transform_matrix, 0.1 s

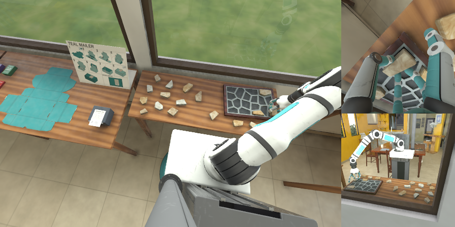R 505 -451 52, 0 0 -100, 11 99 0, 33, tips 0 -26 147, 89 -29 145, 14 20 146, -14 18 146, -89 -29 145. Base. Camera 0 194 895, 38 7 -92, 17 -98 0
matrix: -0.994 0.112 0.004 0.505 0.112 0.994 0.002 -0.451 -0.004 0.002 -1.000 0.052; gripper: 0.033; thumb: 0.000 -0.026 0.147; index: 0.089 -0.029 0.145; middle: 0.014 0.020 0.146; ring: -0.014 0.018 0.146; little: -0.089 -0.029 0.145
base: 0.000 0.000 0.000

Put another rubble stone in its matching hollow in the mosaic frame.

matrix: -0.994 0.111 0.004 0.504 0.111 0.994 0.002 -0.450 -0.004 0.002 -1.000 0.045; gripper: 0.018; thumb: 0.000 -0.006 0.137; middle: 0.015 0.005 0.140; ring: -0.015 0.005 0.140
